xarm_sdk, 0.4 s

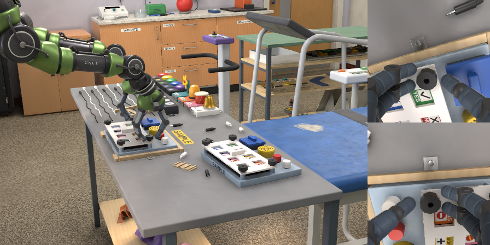R 552 -117 864, -8 0 -100, -100 -4 8, 31, tips 0 -25 145, 12 23 147, -12 23 147. L 551 117 864, -8 3 -100, 92 -38 -8, 31, tips 0 24 146, 12 -23 147, -12 -24 146. Base. Camera 196 -1605 1387, 29 91 -30, 95 -31 -3
right.set_servo_cartesian([552.1, -117.4, 864.2, 175.3, 0.0, -87.5])
right.set_gripper_position(211)
right.move_thumb(0.0, -25.1, 145.1)
right.move_index(11.5, 23.3, 146.5)
right.move_middle(-11.5, 23.2, 146.9)
left.set_servo_cartesian([551.3, 117.3, 864.3, -175.2, -0.1, 67.6])
left.set_gripper_position(206)
left.move_thumb(0.0, 24.3, 145.6)
left.move_index(11.5, -23.2, 146.6)
left.move_middle(-11.5, -23.6, 146.3)
base.move(0.0, 0.0, 0.0)

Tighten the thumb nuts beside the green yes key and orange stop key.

right.set_servo_cartesian([551.0, -117.1, 863.3, 175.2, -0.1, -88.5])
right.set_gripper_position(171)
right.move_thumb(0.0, -22.1, 145.1)
right.move_index(11.5, 19.3, 146.5)
right.move_middle(-11.5, 18.2, 146.9)
left.set_servo_cartesian([550.8, 117.9, 863.8, -175.1, -0.1, 66.8])
left.set_gripper_position(164)
left.move_thumb(0.0, 20.4, 145.7)
left.move_index(11.5, -19.2, 146.6)
left.move_middle(-11.5, -20.1, 146.3)
